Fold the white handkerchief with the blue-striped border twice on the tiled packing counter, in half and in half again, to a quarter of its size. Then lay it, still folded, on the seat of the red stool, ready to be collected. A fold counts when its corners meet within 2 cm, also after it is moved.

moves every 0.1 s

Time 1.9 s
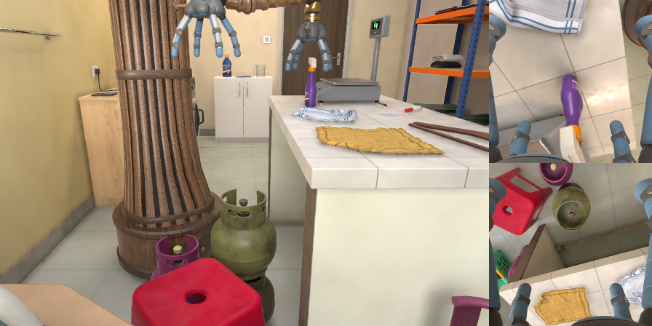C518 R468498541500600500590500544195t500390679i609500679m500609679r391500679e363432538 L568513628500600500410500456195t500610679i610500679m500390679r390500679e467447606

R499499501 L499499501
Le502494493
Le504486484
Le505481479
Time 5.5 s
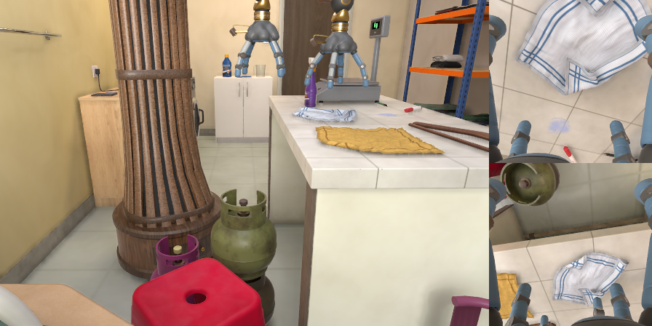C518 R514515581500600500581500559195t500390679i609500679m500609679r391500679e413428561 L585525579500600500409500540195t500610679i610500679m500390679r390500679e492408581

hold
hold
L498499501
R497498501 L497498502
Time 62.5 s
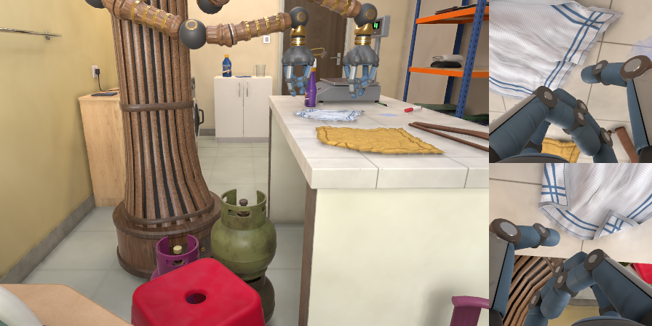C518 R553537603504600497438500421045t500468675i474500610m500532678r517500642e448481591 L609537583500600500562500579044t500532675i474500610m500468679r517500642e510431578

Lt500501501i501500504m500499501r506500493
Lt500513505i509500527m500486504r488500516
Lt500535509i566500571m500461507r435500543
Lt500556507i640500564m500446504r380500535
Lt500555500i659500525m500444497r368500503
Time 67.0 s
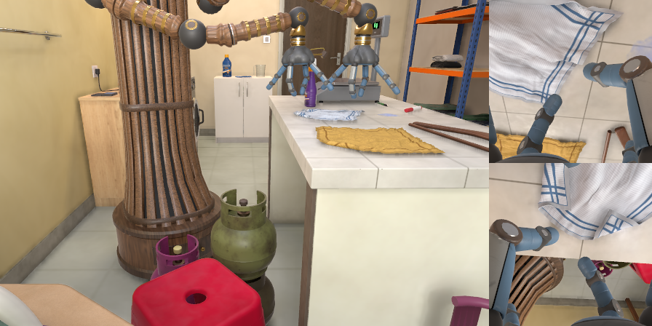C518 R553537603504600497438500421040t500467677i644500659m500526677r355500658e448481591 L609537583500600500562500579045t500536678i644500660m500471678r355500658e510431578

Rt500507498i498500502m500494497r501500501 Lt500495499m500505498r500500499
Rt500511496i494500505m500489494r505500504 Lt500490496i501500499m500512494r504500503
Rt500499502i502500498m500507503r498500499 Lt500499500i504500497m500496501r498500499
Rt500495503m500511505 Lt500499500i503500497m500499500r499500500
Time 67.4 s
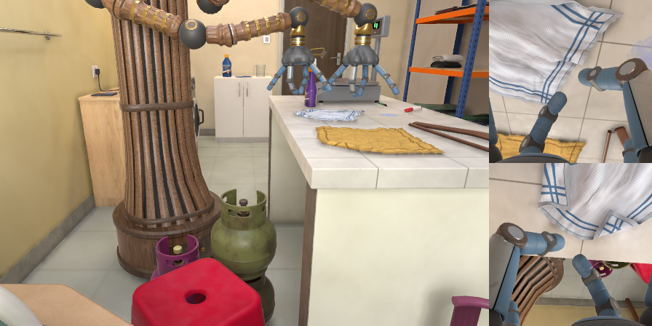C518 R553537603504600497438500421022t500476675i640500662m500518673r358500661e448481591 L609537583500600500562500579028t500527676i642500661m500480674r357500660e510431578

Ri506500495 Lt500503503i504500496m500490504r497500498
Rt500498501
hold
hold
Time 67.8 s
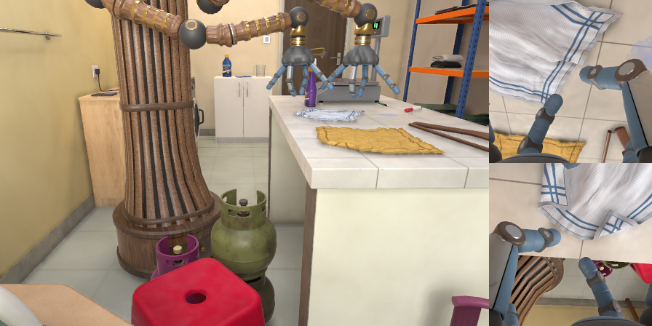C518 R553537603504600497438500421042t500469679i647500657m500530679r354500658e448481591 L609537583500600500562500579040t500530679i646500657m500470678r354500657e510431578

R501508500500497499500 L496509499501497499500
R504519499500493499500 L494520498501493499500e499516499
R504527498500492500500 L493527498501492499500e502518500
R503528499500493499500 L495528499500493499500
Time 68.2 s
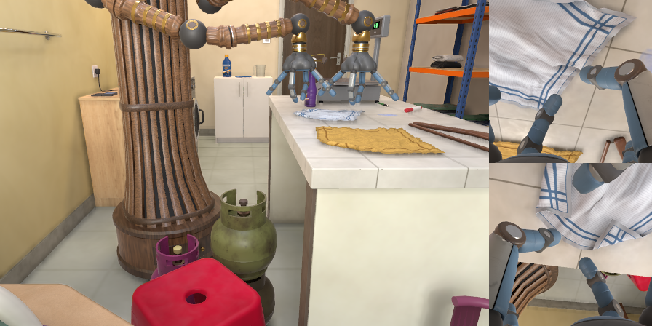C518 R555544602504600498445500417042t500469679i646500657m500531679r354500658e448481593 L607544583501600501555499584041t500530679i646500657m500470678r354500657e509435577

R501523500 L496523500
R499516499500499499500 L497516500500499500500
R498510500 L497510500
R497509501 L498508501
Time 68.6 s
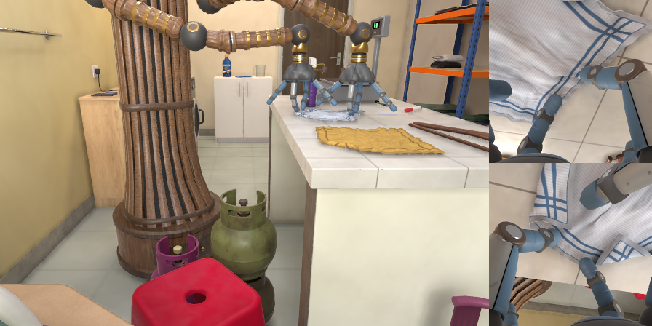C518 R556553602505600498448501415042t500469679i646500657m500531679r354500658e448483595 L606553582500600501552499585041t500530679i646500657m500470678r354500657e509441577

R498507501 L499506500
R498506501 L499506500
R498503501 L499503501
Lt500501500m499499501
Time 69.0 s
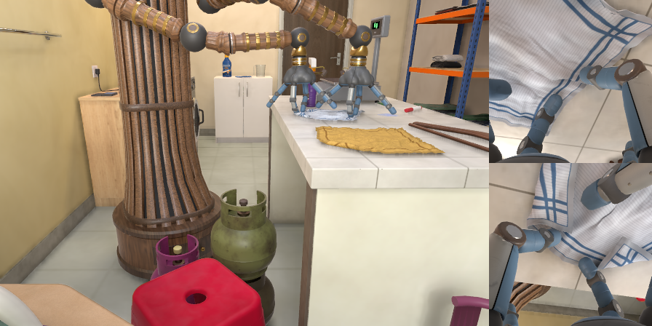C518 R556555602505600498448501415041t500469679i646500657m500530678r354500658e448483596 L606555582501600501552499585040t500530679i646500657m500470678r354500657e510443577

L499502501m500498501
hold
R498502500t500502500m500498500 Lt500498501m500500502
Rt500505500m500496500 Lt500496500m500502501
Lm500503501
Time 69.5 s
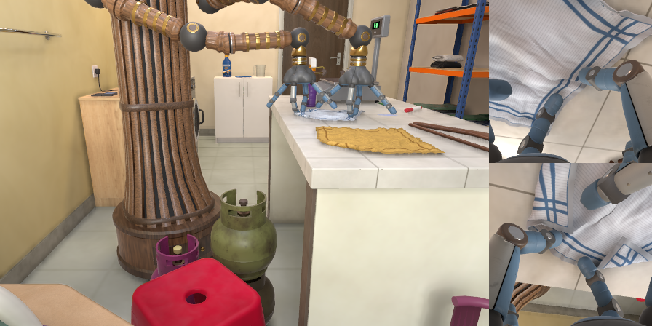C518 R556555602506600498448501415035t500473678i646500657m500527678r354500658e448483596 L606555582501600501552499585035t500527678i646500657m500473678r354500657e510443577

Rt500504501m500497501 Lt500495500m500504501
Rt500504501m500497501
Rt500504501m500496501 Lt500497501m500503501
Rt500505500m500496500 Lt500496501m500503501
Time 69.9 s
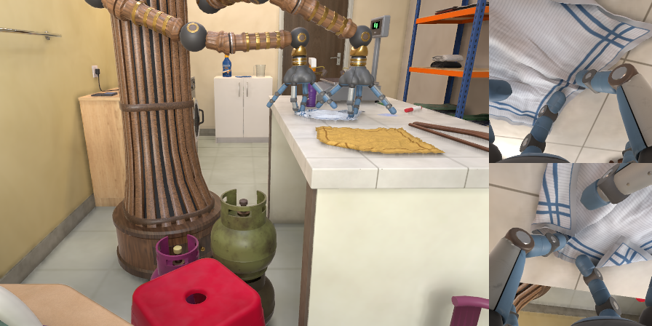C518 R556555602506600498448501415026t500478679i646500657m500524679r354500658e448483596 L606555582501600501552499585026t500523678i646500657m500478678r354500657e510443577

Rt500505500m500495500 Lt500496501m500503501
Rt500505500m500495500 Lt500496500m500503501
R497502501t500504500 L498502501t500495500m500504501
Rt500504500m500496500 Lt500495500m500504501
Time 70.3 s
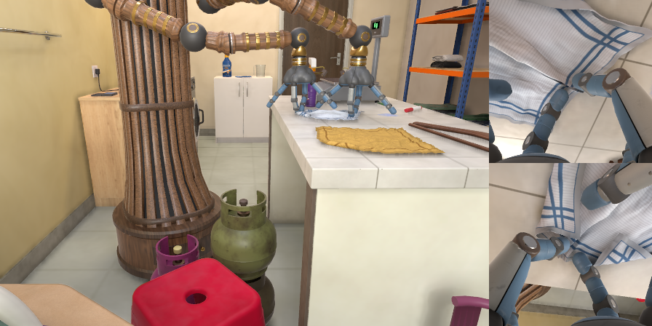C518 R556555602506600498448501415011t500486678i646500657m500517678r354500658e448483596 L606555582501600501552499585012t500516678i646500657m500484678r354500657e510443577

Rt500504501m500496501 Lm500503501
Rt500503501 Lt500496501m500504501
Rt500504501m500496501 Lt500496501m500503501
Rt500504500m500495500 Lt500496501m500504501
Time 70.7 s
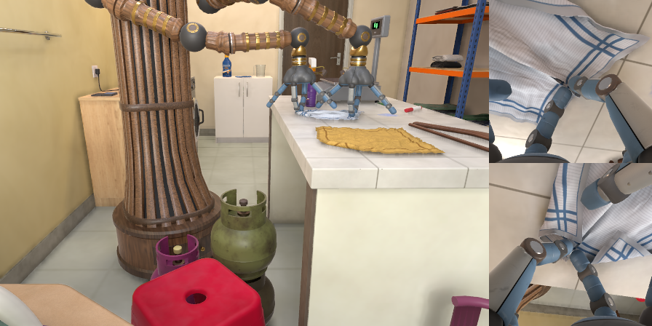C518 R556555602506600498448501415001t500491679i646500657m500512679r354500658e448483596 L606555582501600501552499585001t500510679i646500657m500489679r354500657e510443577

Rt500505500m500495500 Lt500495500m500504500
Rt500505501m499495500 Lt500498499m500502500
Rt500507499m499494497 Lt500489494i497500503m500514492r503500502
Rt500515491i497500503m500479487r505500504 Lt500480487i493500506m500527482r506500505
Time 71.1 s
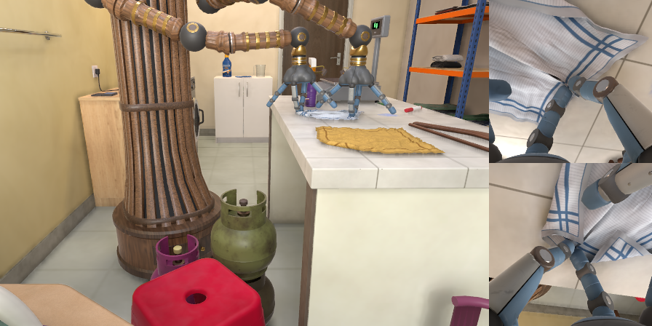C518 R556555602506600498448501415000t500494681i646500657m500511681r354500658e448483596 L606555582501600501552499585000t500509680i645500658m501490679r356500659e510443577

Rt500523483i493500506m500466476r507500506 Lt500474482i492500506m500535474r508500506
Rt500526481i492500507m500462472r508500506 Li492500506r508500506
Ri492500506r508500506 Li492500506r508500506
Rt500525482i492500506r508500506 Li492500505r508500505
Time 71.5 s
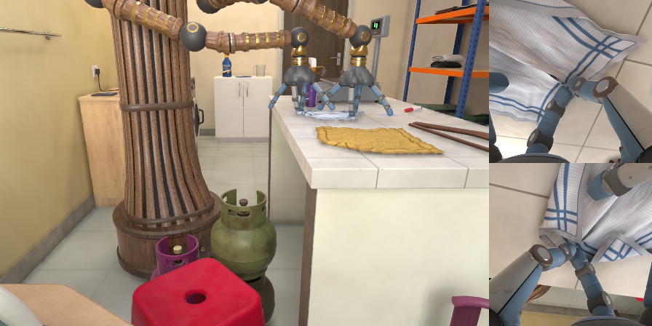C518 R556555602505600498448501415000t500497678i637500665m501508679r364500665e448483596 L606555582501600501552499585000t500509680i635500666m500490679r365500666e510443577

Rt500522484i492500506m499466474r508500505 Li492500505r508500505
Ri492500505r508500505 Li492500505r508500505
Ri492500505r508500505 Li492500505r508500505
Ri495500503r508500505 Li492500505r508500505
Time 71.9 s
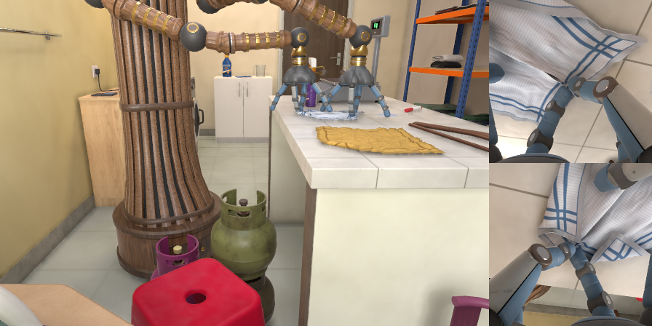C518 R556555602505600498448501415000t500496679i628500671m501508679r372500671e448483596 L606555582501600501552499585000t500509680i626500672m500490679r374500671e510443577

R499499500i494500503r509500505 Li491500504r508500504
Rr508500504 Li492500504r508500504
Ri495500502 Lr506500503
Ri495500502r504500502
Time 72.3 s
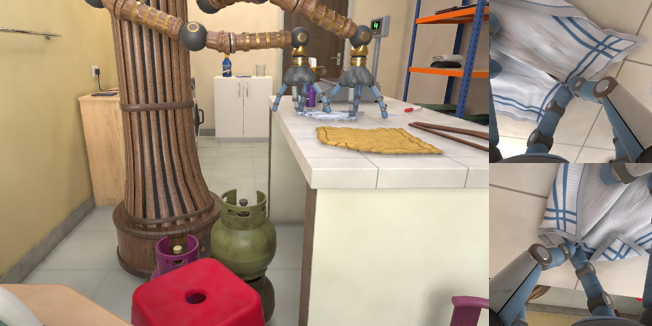C518 R556555602505600498448501415000t500496679i620500675m501508679r383500676e448483596 L606555582501600501552499585000t500509679i616500677m500490679r384500677e510443577

Ri495500502
Rt500517488i501500499m499473480r497500499
Rt500497496i514500492m499495492r484500491
Rt500479500i521500487m499519501r478500486
Rt500475501m499517499r482500488
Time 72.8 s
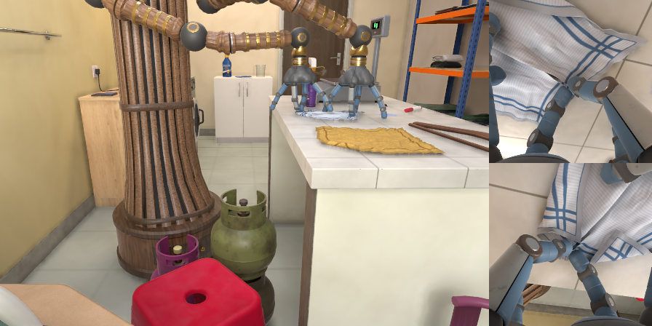C518 R556555602505600498448501415011t500484677i634500667m501515677r367500667e448483596 L606555582501600501552499585000t500509679i616500677m500490679r384500677e510443577

R498499501t500480502i513500490m499522503r485500488
Rt500490501i509500493r490500492
Rt500496500
Ri504500497
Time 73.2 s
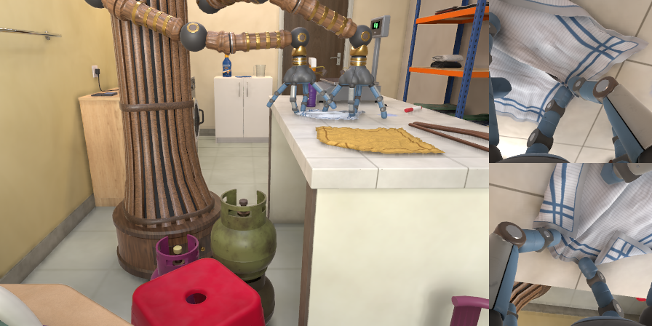C518 R556555602505600498448501415043t500468679i645500658m500531679r354500657e448483596 L606555582501600501552499585000t500509679i616500677m500490679r384500677e510443577

hold
Rm500502500
hold
hold
Rm500501501
Rm500501501
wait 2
R498498500t500496500m500506500
R498496500t500494500m500509500
R499494500500499500500m500506500
